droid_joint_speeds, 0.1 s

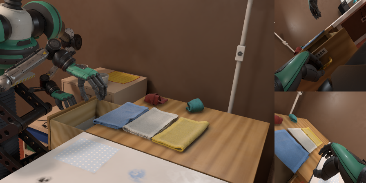R joints 53 48 -51 138 17 -90 63, 488 -112 303, 28 1 -96, 96 3 28, 50, tips 15 14 124, 21 79 125, 4 80 125, -13 80 121, -28 82 109. L joints 20 69 -96 134 -71 -65 107, 254 125 89, 45 -15 -88, -83 29 -47, 3, tips 15 -39 124, 20 -57 126, 4 -56 126, -13 -56 122, -28 -51 109. Torso joints 167. Base. Camera 873 -1017 670, -23 92 -33, 96 26 7

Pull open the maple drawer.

[0.00, 0.00, 0.00, -0.01, 0.01, 0.01, 0.00, 0.47, 0.000, 0.000, 0.000, 0.000, 0.000, 0.000, 0.000, 0.000, 0.000, 0.000, 0.000, 0.000, 0.000, 0.000, 0.000, 0.00, 0.00, 0.00, 0.00, 0.01, 0.00, -0.01, 0.96, 0.000, 0.000, 0.000, 0.001, -0.011, -0.002, 0.000, 0.000, 0.000, 0.000, 0.000, 0.000, 0.000, -0.009, 0.000, 0.000, 0.000, 0.000, 0.00]
